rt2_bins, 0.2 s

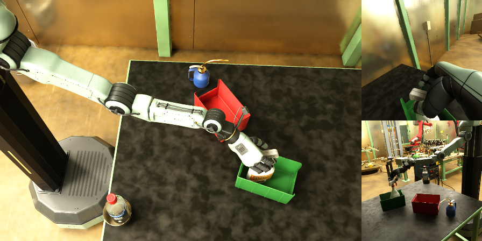R 993 -187 271, 67 27 -69, 37 -93 0, 44, tips 20 25 148, 27 88 150, 5 88 150, -16 89 146. Camera 712 -777 1552, -4 49 -87, 100 6 -1

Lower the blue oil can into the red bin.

0 117 124 139 128 128 128 146 128 128 128 128 128 128 128 128 128 128 128 128
